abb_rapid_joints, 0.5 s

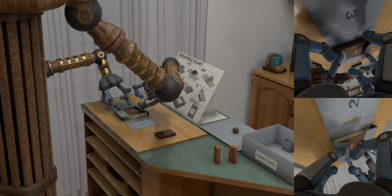R joints 50 45 -80 81 73 -77 -68, 702 -152 64, -1 53 -85, -1 85 53, 14, tips 0 1 178, 34 0 132, 0 34 132, -35 0 132. L joints 26 35 -62 79 -121 84 31, 665 -31 54, -12 -49 -86, 99 -8 -9, 75, tips 0 84 179, 34 0 132, -1 -10 179, -35 0 132. Torso joints 521. Base. Camera -1124 -1107 902, 83 42 -36, 46 -89 0
T_ROB_R: MoveAbsJ [49.7,44.6,-79.9,80.5,72.9,-76.9,-67.6], vmax, fine, tool0;
T_ROB_R: g_MoveTo 14.2;
T_ROB_R: Set_thumb [0.0,0.5,178.2];
T_ROB_R: Set_index [34.5,0.1,132.2];
T_ROB_R: Set_middle [0.2,34.3,132.2];
T_ROB_R: Set_ring [-34.6,0.4,132.5];
T_ROB_L: MoveAbsJ [26.0,35.1,-62.3,78.6,-120.8,84.3,31.3], vmax, fine, tool0;
T_ROB_L: g_MoveTo 75.2;
T_ROB_L: Set_thumb [0.0,84.4,178.8];
T_ROB_L: Set_index [34.1,-0.2,132.0];
T_ROB_L: Set_middle [-0.9,-10.3,178.7];
T_ROB_L: Set_ring [-34.6,-0.2,132.2];
Set_torso [521.1];
Set_base [0.0,0.0,0.0];

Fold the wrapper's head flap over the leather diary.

T_ROB_R: MoveAbsJ [49.4,43.9,-80.0,79.2,72.7,-76.3,-68.7], vmax, fine, tool0;
T_ROB_R: g_MoveTo 14.9;
T_ROB_R: Set_thumb [0.0,0.0,178.7];
T_ROB_R: Set_index [34.6,0.0,132.1];
T_ROB_R: Set_middle [0.2,34.4,132.1];
T_ROB_R: Set_ring [-34.7,0.4,132.4];
T_ROB_L: MoveAbsJ [27.5,35.9,-64.1,76.8,-116.0,82.0,9.4], vmax, fine, tool0;
T_ROB_L: g_MoveTo 74.8;
T_ROB_L: Set_thumb [0.0,83.8,178.7];
T_ROB_L: Set_index [34.2,-0.2,132.5];
T_ROB_L: Set_middle [6.4,-10.0,178.8];
T_ROB_L: Set_ring [-34.4,-0.3,132.6];
